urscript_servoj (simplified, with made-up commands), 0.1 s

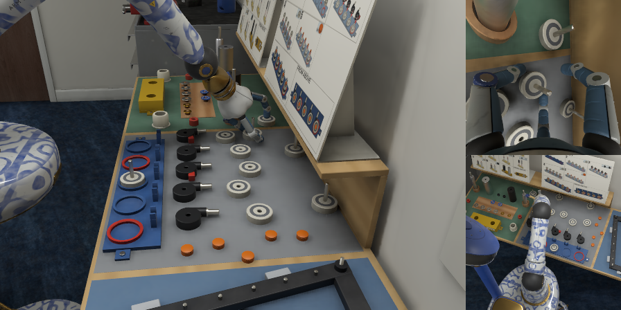R joints -9 49 12 94 5 -2 41, 678 228 28, 56 30 -77, 75 -58 32, 65, tips 0 -41 147, 35 20 147, -35 21 146. Torso joints 503. Base. Camera 490 -719 479, 12 86 -49, 99 -13 1
servoj([-0.1641, 0.8616, 0.2053, 1.6469, 0.0899, -0.0342, 0.7101])
rq_move(138)
set_thumb([0.000, -0.041, 0.147])
set_index([0.035, 0.020, 0.147])
set_middle([-0.035, 0.021, 0.146])
set_torso([0.503])
set_base([0.000, 0.000, 0.0000])

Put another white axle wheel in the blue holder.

servoj([-0.1651, 0.8619, 0.2038, 1.6479, 0.0900, -0.0364, 0.7100])
rq_move(156)
set_thumb([0.000, -0.036, 0.147])
set_index([0.030, 0.017, 0.147])
set_middle([-0.032, 0.019, 0.146])
